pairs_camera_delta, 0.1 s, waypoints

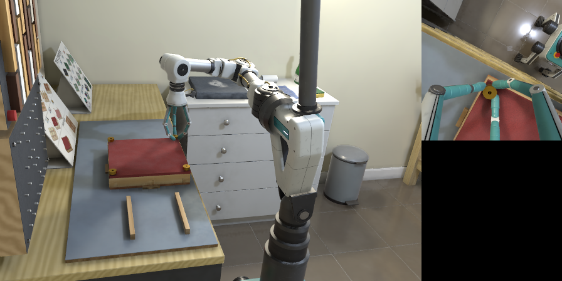R -144 -15 1659, -7 90 43, 20 44 -88, 18, tips 0 -18 198, 13 0 198, -7 12 198. Base. Camera 784, 7 -90 -43

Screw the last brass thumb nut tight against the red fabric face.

position x=-2 y=+0 z=-1 rotation rx=-0.1 ry=-0.4 rz=+0.0 grip=-14 thumb thumb_x=+0 thumb_y=+18 thumb_z=-5 index index_x=-25 index_y=+5 index_z=-8 middle middle_x=+10 middle_y=-30 middle_z=-10 | base forward=+0 left=+0 turn_left=+0.0
